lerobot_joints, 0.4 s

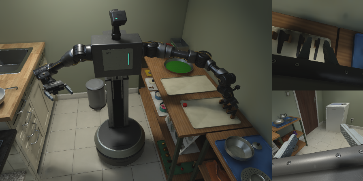R joints -29 52 49 142 -39 3 -108, 414 -365 327, 83 56 -7, 56 -82 14, 110. L joints 82 69 -89 60 -74 -39 -13, 465 811 136, 0 66 -76, 100 0 0, 30. Torso joints 758. Base. Camera 1351 -102 1061, -77 15 -62, 17 98 2
{"right_j1.pos": -29.0, "right_j2.pos": 51.9, "right_j3.pos": 49.4, "right_j4.pos": 142.4, "right_j5.pos": -38.8, "right_j6.pos": 3.1, "right_j7.pos": -107.7, "right_grip.pos": 100, "left_j1.pos": 81.5, "left_j2.pos": 69.1, "left_j3.pos": -88.9, "left_j4.pos": 59.5, "left_j5.pos": -74.5, "left_j6.pos": -39.4, "left_j7.pos": -12.6, "left_grip.pos": 27, "t1.pos": 757.6, "forward.pos": 0.0, "left.pos": 0.0, "turn_left.pos": 0.0}

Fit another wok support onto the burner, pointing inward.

{"right_j1.pos": -29.1, "right_j2.pos": 51.7, "right_j3.pos": 49.5, "right_j4.pos": 142.3, "right_j5.pos": -38.8, "right_j6.pos": 3.2, "right_j7.pos": -107.8, "right_grip.pos": 100, "left_j1.pos": 76.3, "left_j2.pos": 65.6, "left_j3.pos": -93.5, "left_j4.pos": 51.4, "left_j5.pos": -62.9, "left_j6.pos": -33.7, "left_j7.pos": -16.8, "left_grip.pos": 27, "t1.pos": 757.8, "forward.pos": 0.0, "left.pos": 0.0, "turn_left.pos": 0.0}
